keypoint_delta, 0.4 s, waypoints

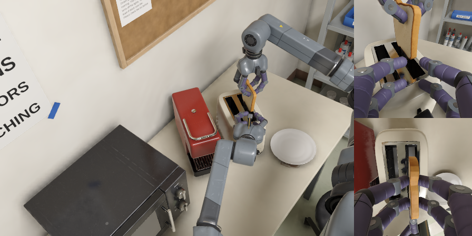R 207 997 999, -1 100 0, 97 1 24, 8, tips 22 -13 175, 22 13 175, -22 13 175, -22 -13 175. L 203 1079 903, 22 40 89, 97 1 -25, 20, tips 22 19 176, 22 -20 176, -22 -20 176, -22 20 176. Camera 1301, -7 75 65, 100 9 0

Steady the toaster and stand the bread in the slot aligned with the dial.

R501532503505500500496499499t500499499i500498500m500499499r500501499 L499505500501502499501503499t500500499i500500500m500502500r500500500
